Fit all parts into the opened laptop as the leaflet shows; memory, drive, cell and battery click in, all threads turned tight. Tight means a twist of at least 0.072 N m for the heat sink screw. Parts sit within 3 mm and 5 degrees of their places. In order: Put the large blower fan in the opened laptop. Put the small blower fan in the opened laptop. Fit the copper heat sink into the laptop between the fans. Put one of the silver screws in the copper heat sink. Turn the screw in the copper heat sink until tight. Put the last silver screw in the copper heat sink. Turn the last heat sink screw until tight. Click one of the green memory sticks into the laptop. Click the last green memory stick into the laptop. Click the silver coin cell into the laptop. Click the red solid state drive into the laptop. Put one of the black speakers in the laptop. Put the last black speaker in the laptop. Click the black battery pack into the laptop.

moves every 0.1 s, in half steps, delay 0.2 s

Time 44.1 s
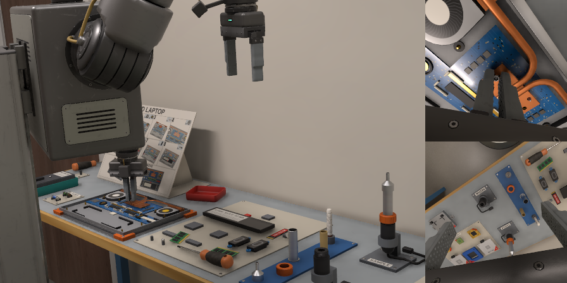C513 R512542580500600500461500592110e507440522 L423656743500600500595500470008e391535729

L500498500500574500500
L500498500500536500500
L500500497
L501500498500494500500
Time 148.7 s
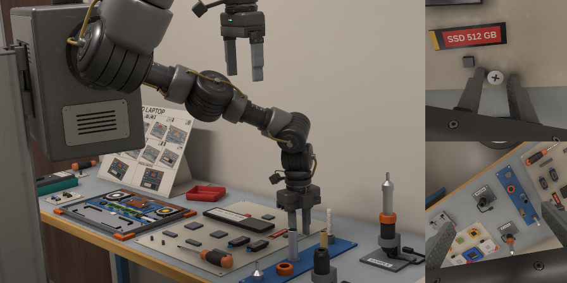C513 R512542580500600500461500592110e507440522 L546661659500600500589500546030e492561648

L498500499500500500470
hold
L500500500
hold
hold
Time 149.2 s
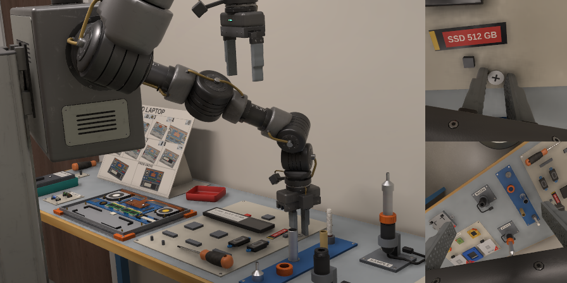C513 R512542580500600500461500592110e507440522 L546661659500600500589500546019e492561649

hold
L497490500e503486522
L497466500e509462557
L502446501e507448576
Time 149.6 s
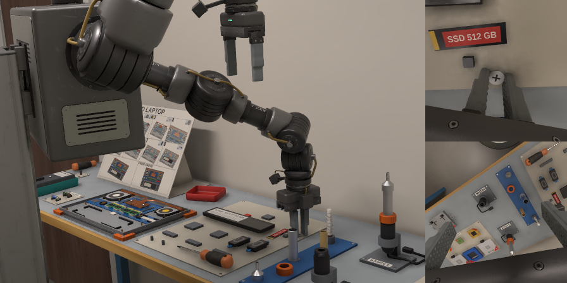C513 R512542580500600500461500592110e507440522 L546661659500600500589500546018e492561648

L502442501e504450566
L500458500
hold
hold
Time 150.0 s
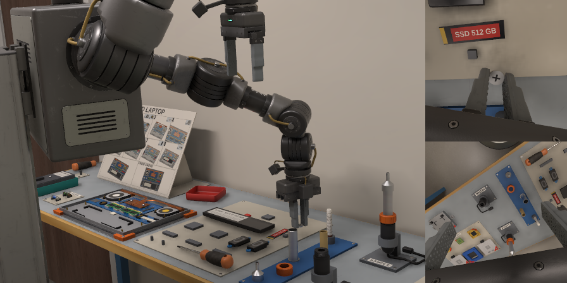C513 R512542580500600500461500592110e507440522 L546653659500600500589500546018e493553660

hold
L500500500
L496500502
L479500511
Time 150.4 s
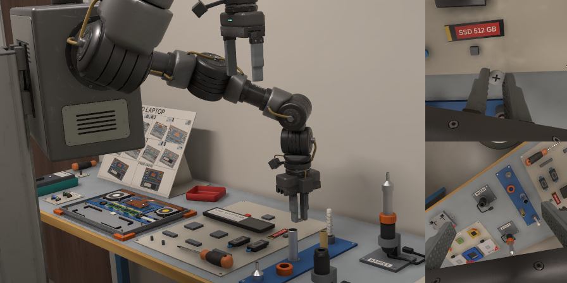C513 R512542580500600500461500592110e507440522 L546650659500600500589500546018e493551662

L459500524500498500500
L433500541500496500500
L414500552500496500500
L403500559500494500500
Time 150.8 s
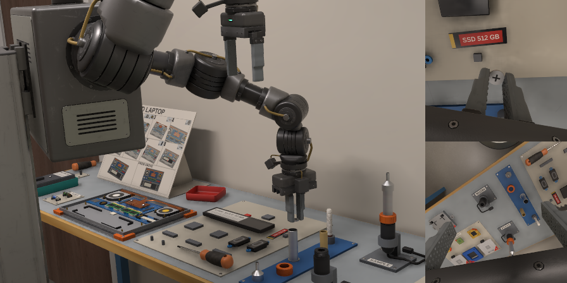C513 R512542580500600500461500592110e507440522 L543650661500600500588500547018e491550670

L399500558499494502500
L397500557499494502500e421492598
L400500557e423488587
L399500558499496502500
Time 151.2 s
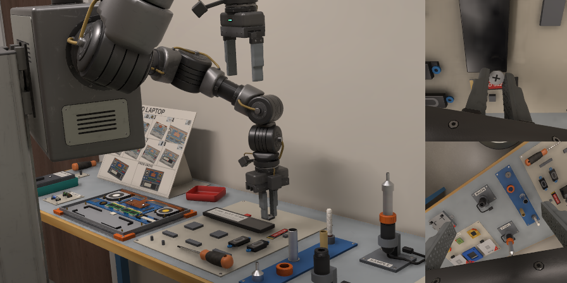C513 R512542580500600500461500592110e507440522 L525650672500600501587500550018e477550693

L401500560500494500500
L398500560500494500500
L398500560500496500500
L398500560499496502500
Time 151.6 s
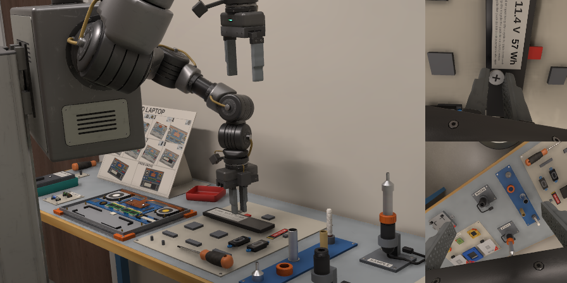C513 R512542580500600500461500592110e507440522 L505650684500600500585500553018e461548710

L400500557499494502500
L401500560500494500500e403482544
L399500558500494500500e401476540
L398500560
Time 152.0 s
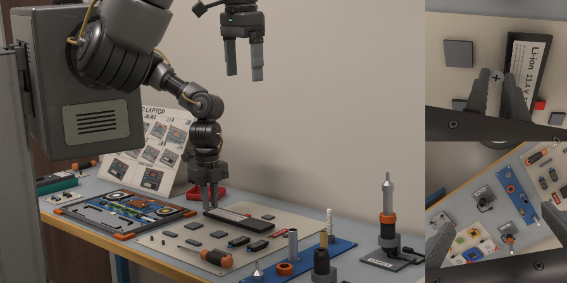C513 R512542580500600500461500592110e507440522 L484650696500600500583500556018e441546721

L401500560500496500500
L399500561500494500500
L398500560500494500500
L399500558500494500500
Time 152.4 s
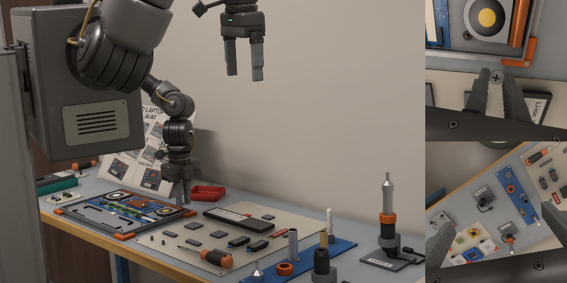C513 R512542580500600500461500592110e507440522 L464650707500600500581500559018e421542728

L399500558500494500500
L401500560
L401498560500496500500
L399500558500494500500
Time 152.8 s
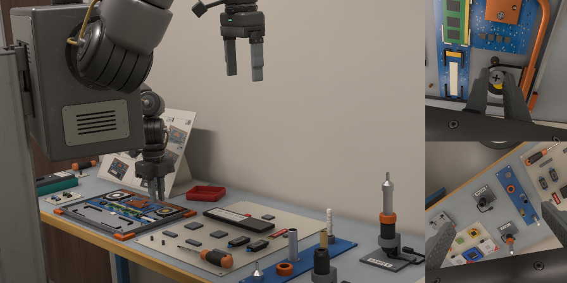C513 R512542580500600500461500592110e507440522 L444650719500600500578500562018e401538730

L399500558500494500500
L399500558500494500500
L401500560
L402502561502494501500
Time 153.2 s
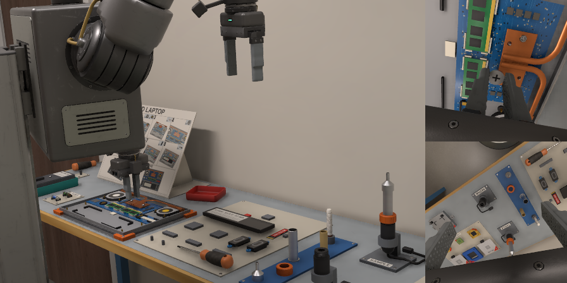C513 R512542580500600500461500592110e507440522 L424650731500600500576500565018e385533728

L410506554502494501500
L435518538
L463528522
L485524509
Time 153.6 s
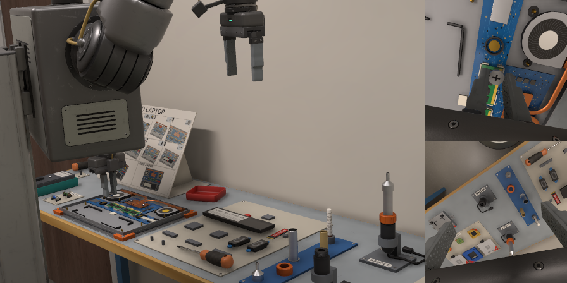C513 R512542580500600500461500592110e507440522 L404651743500600500574500568018e375529726

hold
hold
hold
hold
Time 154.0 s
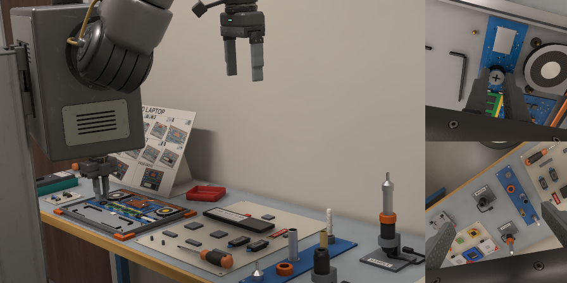C513 R512542580500600500461500592110e507440522 L399655746500600500573500568018e377531726

hold
hold
L503504500498500499500
L503506500
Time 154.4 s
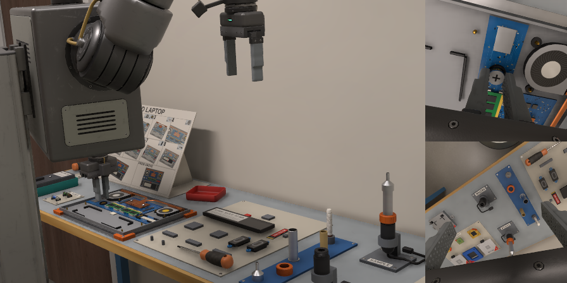C513 R512542580500600500461500592110e507440522 L399655746500600500573500568018e376531726

L501508498
L500508497
L498508499
L500506500
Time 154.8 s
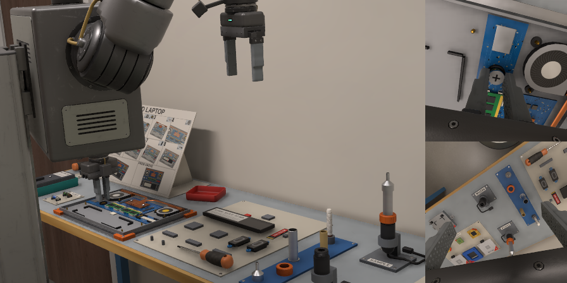C513 R512542580500600500461500592110e507440522 L400656746500600499573500568018e377531726

L500504500
L500504500
hold
hold
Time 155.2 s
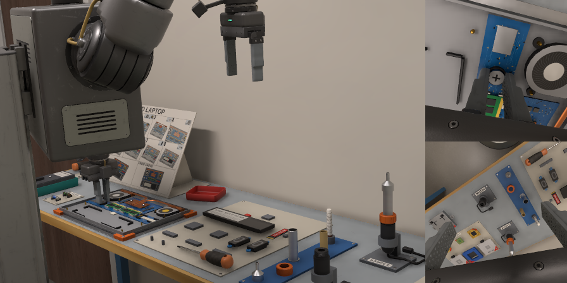C513 R512542580500600500461500592110e507440522 L400657746500600499573500568018e378532726

L500502500500500500510
L500502500500500500506
hold
hold
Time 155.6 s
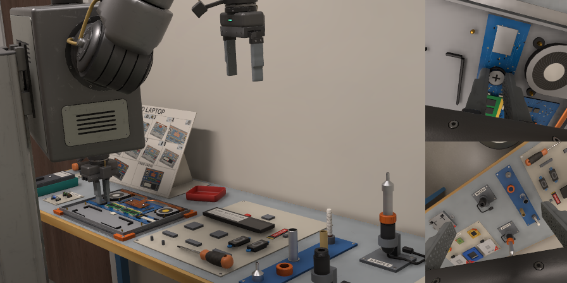C513 R512542580500600500461500592110e507440522 L400658746500600500573500568021e378532726

L500496500500500500497
L500486500
L500482500
L501486498
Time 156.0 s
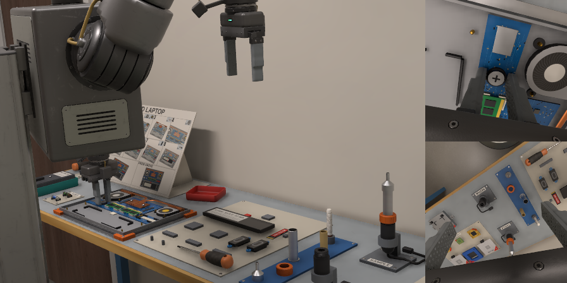C513 R512542580500600500461500592110e507440522 L400658746500600500573500568025e378532726

hold
hold
hold
L500500500500500500478
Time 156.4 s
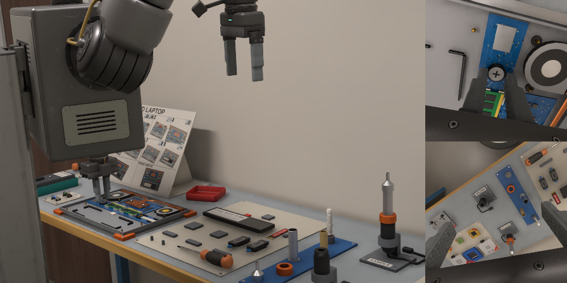C513 R512542580500600500461500592110e507440522 L400655745500600500573500568022e377531726

hold
hold
L500500500
hold
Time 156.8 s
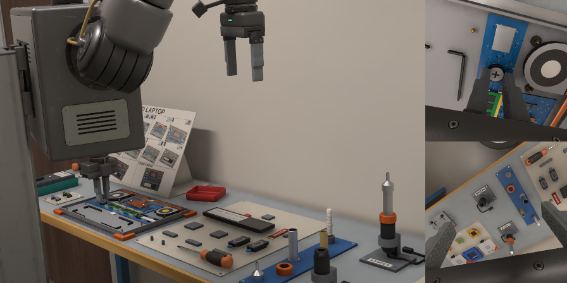C513 R512542580500600500461500592110e507440522 L400655746500600500573500568010e377531726

hold
L500502500
L498504499
L498506499
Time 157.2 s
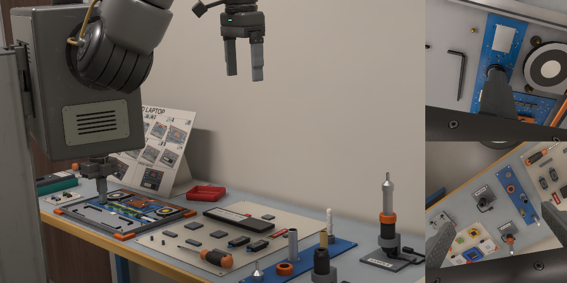C513 R512542580500600500461500592110e507440522 L400656746500600500573500568000e377531726

L500506500
L501506498
L501508498
L500508500
